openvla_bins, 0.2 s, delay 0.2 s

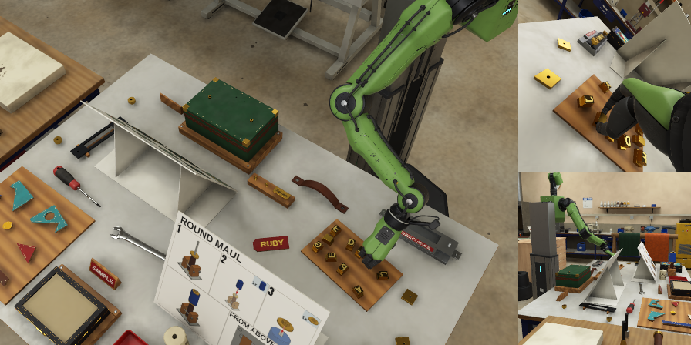R 305 236 1424, -11 51 85, -64 62 -45, 9, tips 15 29 124, 16 63 125, 6 43 71, -10 40 63. Base. Camera 2150, -1 -58 -81

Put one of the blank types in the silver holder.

134 114 121 126 141 148 0 128 129 127 128 127 127 128 128 127 128 128 127 128 128 128
